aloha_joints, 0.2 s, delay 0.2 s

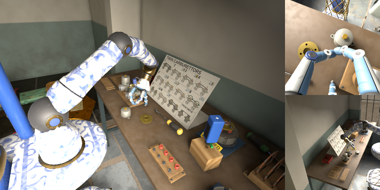R joints -12 54 17 73 -10 91 -51, 455 161 908, -55 -22 -81, 7 95 -30, 69, tips 0 2 140, 9 7 143, -99 57 125. Torso joints 536. Base. Camera 118 -483 1410, 44 73 -52, 86 -50 2
[-0.217, 0.942, 0.289, 1.273, -0.179, 1.586, -0.891, 0.49, 0.000, 0.002, 0.140, 0.009, 0.007, 0.143, -0.099, 0.057, 0.125, 0.536, 0.000, 0.000, 0.000]

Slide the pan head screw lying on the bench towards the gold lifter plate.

[-0.202, 0.890, 0.293, 1.384, -0.174, 1.531, -0.886, 0.49, 0.000, 0.009, 0.135, -0.006, -0.004, 0.132, -0.098, 0.056, 0.127, 0.536, 0.000, 0.000, 0.000]
